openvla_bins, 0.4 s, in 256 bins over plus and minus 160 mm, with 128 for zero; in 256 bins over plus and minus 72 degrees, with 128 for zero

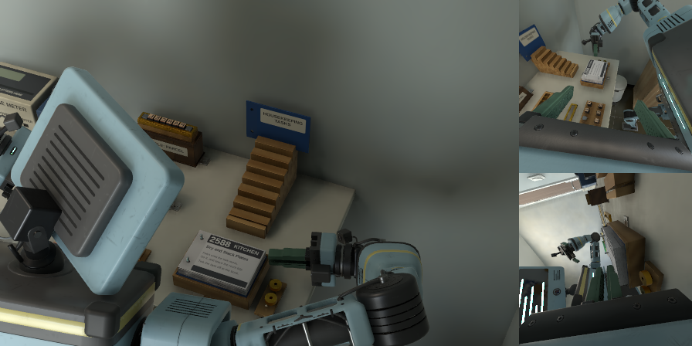R 31 167 1543, -99 -4 17, 9 72 69, 7. L -363 25 1434, 82 52 26, -31 77 -56, 110. Base. Camera 1295, 0 -70 -71

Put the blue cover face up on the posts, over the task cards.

153 72 134 130 144 147 20 128 128 128 128 128 128 255 128 128 128
